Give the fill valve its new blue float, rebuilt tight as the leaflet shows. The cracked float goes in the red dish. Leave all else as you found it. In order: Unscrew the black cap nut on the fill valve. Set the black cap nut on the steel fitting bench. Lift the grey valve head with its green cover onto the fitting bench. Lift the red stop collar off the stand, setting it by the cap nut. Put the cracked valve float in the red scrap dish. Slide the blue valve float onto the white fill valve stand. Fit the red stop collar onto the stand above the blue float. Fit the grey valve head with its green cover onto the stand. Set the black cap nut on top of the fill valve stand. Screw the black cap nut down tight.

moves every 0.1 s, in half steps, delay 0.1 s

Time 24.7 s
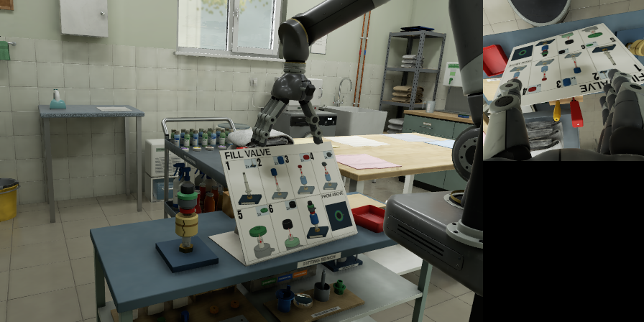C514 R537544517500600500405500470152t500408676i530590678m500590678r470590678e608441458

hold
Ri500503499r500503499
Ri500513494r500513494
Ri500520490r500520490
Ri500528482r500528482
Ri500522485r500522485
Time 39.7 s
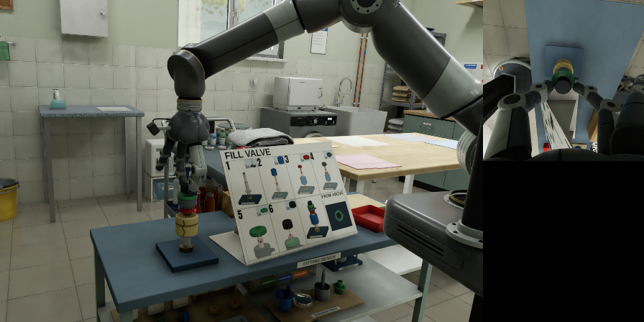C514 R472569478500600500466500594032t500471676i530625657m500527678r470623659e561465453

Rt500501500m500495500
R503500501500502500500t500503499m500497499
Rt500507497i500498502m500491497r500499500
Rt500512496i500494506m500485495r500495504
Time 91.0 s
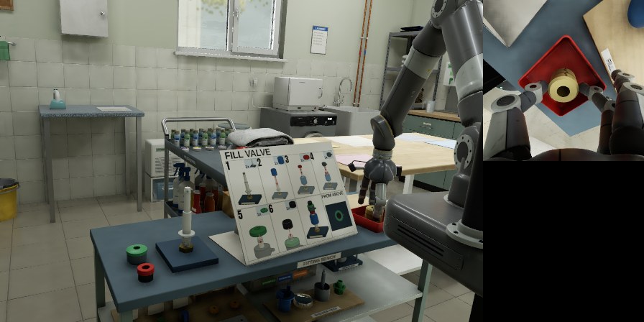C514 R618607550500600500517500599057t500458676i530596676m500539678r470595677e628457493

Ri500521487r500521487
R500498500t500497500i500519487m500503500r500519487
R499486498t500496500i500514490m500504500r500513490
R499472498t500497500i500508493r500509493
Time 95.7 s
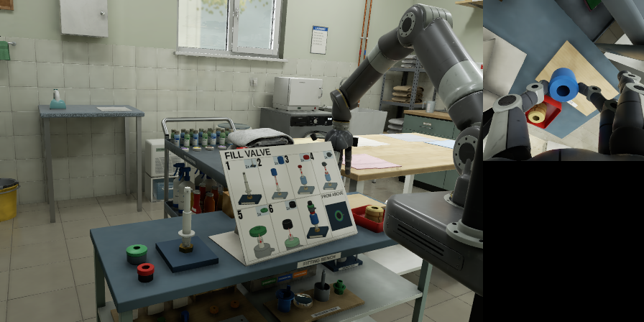C514 R591584585500600501541499591049t500462676i530602673m500535678r470604672e615465501

R494392494498496501500i500494502
R491392492499494498500
R488396489499492498500
R481398485497488499500e505476469
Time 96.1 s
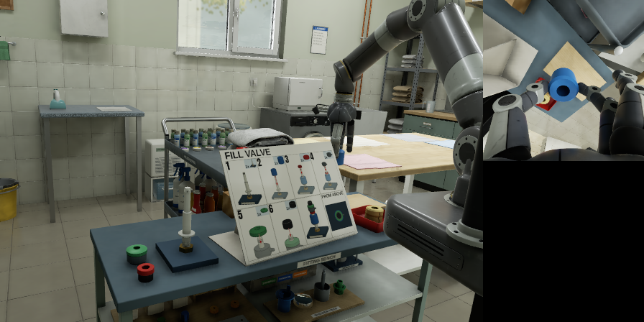C514 R590560583500600501538499592049t500462676i530595675m500535678r470598675e615457492

R474398479498486501500
R468404470498484501500
R456412461497478499500
R445426452499474498500
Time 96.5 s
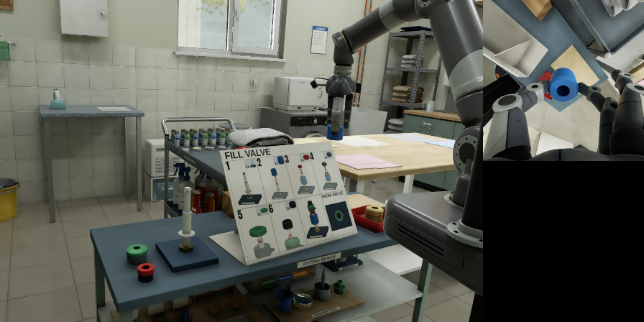C514 R584539578499600501527500596049t500462676i530595676m500535678r470598675e615452484

R434442443498470501500
R427462435498466501500
R422480432499464498500
R422492430499462498500
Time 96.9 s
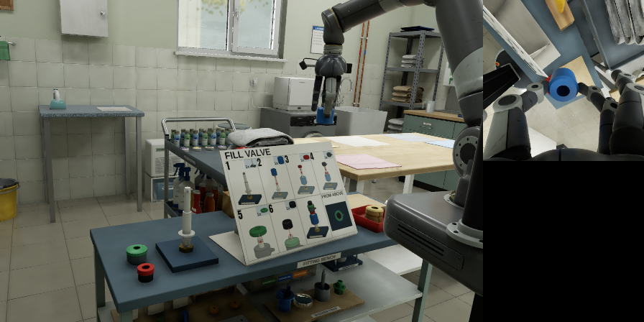C514 R569527565499600501503499600049t500462676i530595676m500535678r470598675e612447475

R421498428498462501500
R423500430498464501500
R422500430500464500500
R421498428500464500500
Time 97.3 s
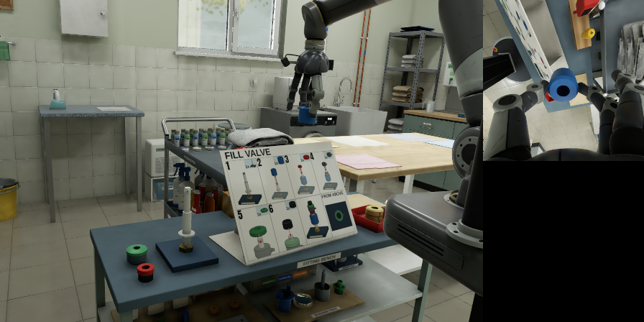C514 R551527549500600500475499597049t500462676i530595676m500535678r470598675e609445469

R421498428498464501500
R422498430498464501500
R422500430500464500500
R421500428500464500500
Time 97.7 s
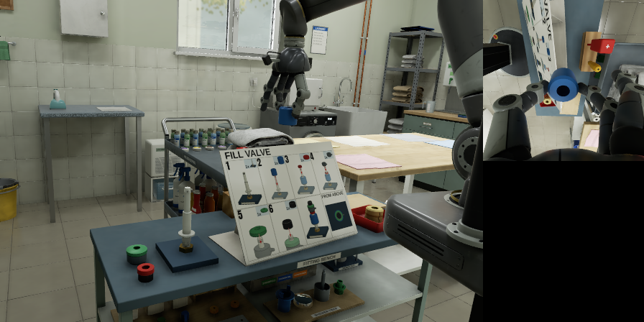C514 R536527535500600500452500588049t500462676i530595676m500535678r470598675e606444467

R422498430498464501500
R422498430498464501500
R423500430501464502500
R423500428501464502500
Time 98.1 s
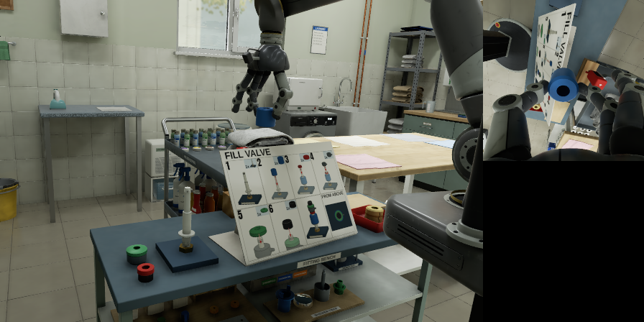C514 R516527517500600500427500568049t500462676i530595676m500535678r470598675e599446466

R422498430500464500500
R422498430500464500500
R421500428499464503500e457522509
R423506430499464503500e453526511
